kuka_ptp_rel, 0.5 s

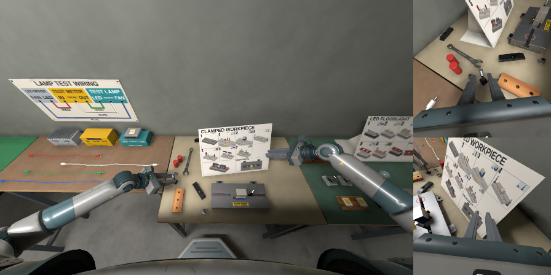R joints 9 60 -21 107 -97 49 -34, 573 -349 166, 46 55 -70, 77 -64 0, 20. L joints 11 54 -47 117 -133 40 -6, 478 194 60, 40 -54 -74, -81 -59 0, 32. Torso joints 931. Base. Head 0 48. Camera 133 -1 794, 67 0 -75, 0 -100 0

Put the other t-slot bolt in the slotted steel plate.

R: PTP_REL {A1 -0.13, A2 0.03, A3 0.01, A4 0.13, A5 -0.08, A6 -0.09, A7 0.09}
L: PTP_REL {A1 0.21, A2 -1.77, A3 -0.48, A4 -2.00, A5 -0.45, A6 -0.27, A7 -0.87}
